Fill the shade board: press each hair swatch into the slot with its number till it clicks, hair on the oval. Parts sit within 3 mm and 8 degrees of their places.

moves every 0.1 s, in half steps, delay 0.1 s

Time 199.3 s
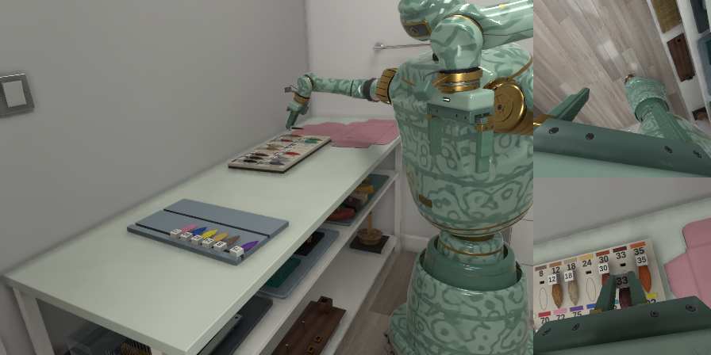C519 R516602705459588525551500586022e599562655 L579562424503600500474501597110e646500403

R470520520503500500500
R463528525504500499500
R473528518
R488524508503502500500
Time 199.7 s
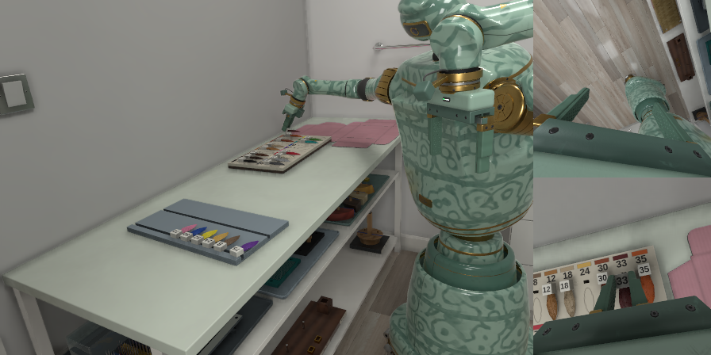C519 R509607709460588525551498586022e591560655 L579562424503600500474501597110e646500403

R500512503
hold
hold
R500500500
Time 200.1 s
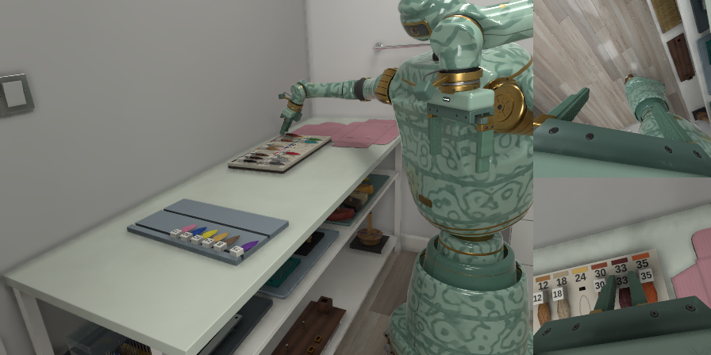C519 R509610710460588527552498585022e591560655 L579562424503600500474501597110e646500403

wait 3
R501502499
R500508497500498500500
R499510499
R500510500
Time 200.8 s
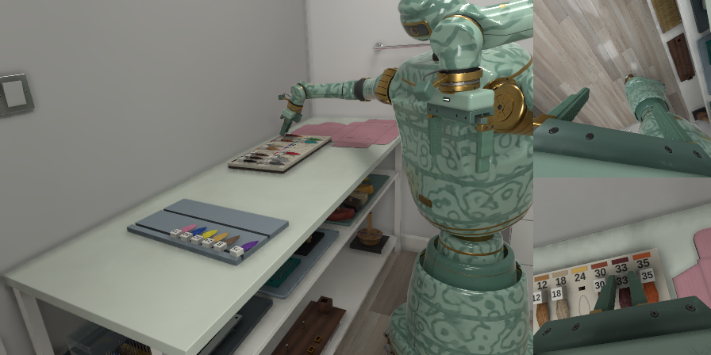C519 R509611710460588526551498586022e591561655 L579562424503600500474501597110e646500403

R501512499
R501514499
R500520500
R500522500
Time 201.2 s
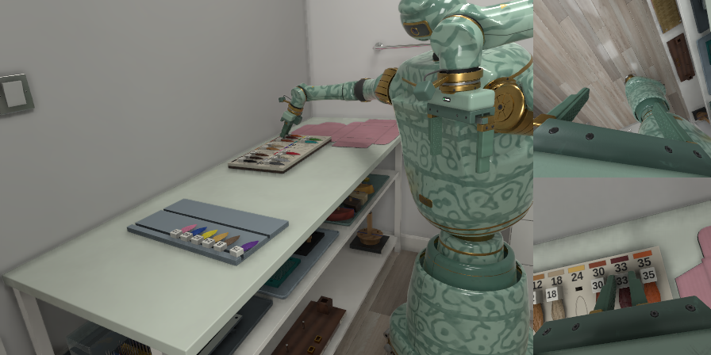C519 R509614710460588526551498586022e591561655 L579562424503600500474501597110e646500403

R501528501e496510498
R500534500e493516498
R501536501e499514499
R501536501
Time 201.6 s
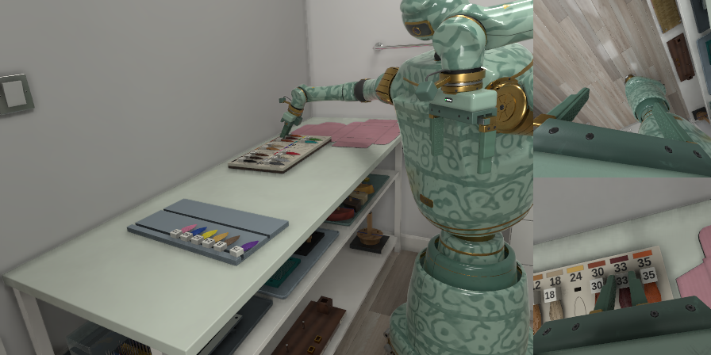C519 R509614710459587527551498586022e590562655 L580562423503600500474501597110e646500403

hold
hold
R501526501
R500516500
R500504500
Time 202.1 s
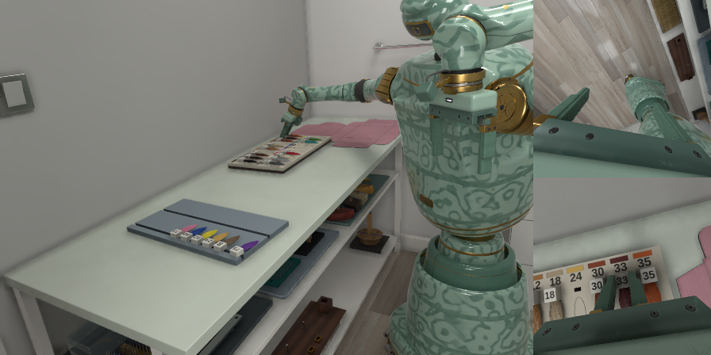C519 R509614710459587527551498586022e591562655 L579563423503600500474501597110e646500403

R501496499
R500494497
hold
hold
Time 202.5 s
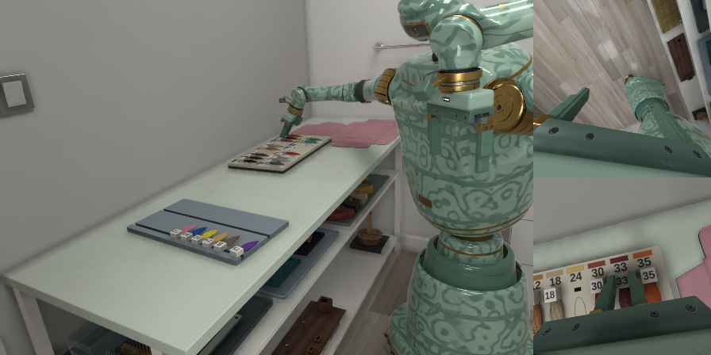C519 R509614710459587526551498586022e591562655 L579562424503600500474501597110e646500403

hold
R500494497499500499510
R501494499499500499507
hold
R501500501
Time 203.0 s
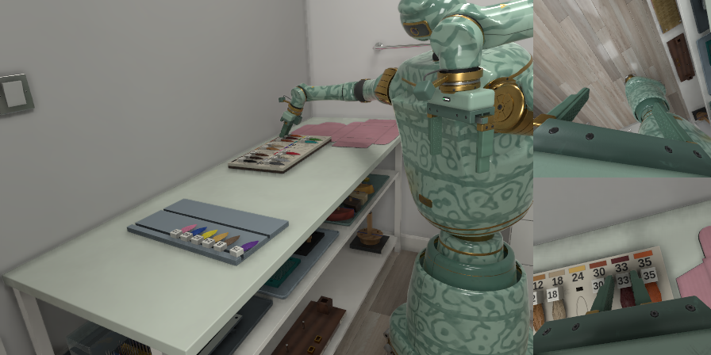C519 R509613710460588526551498586029e591562655 L579562424503600500474501597110e646500403

R500492500
R500478500
R498462486500496500500
R490452463500490500500
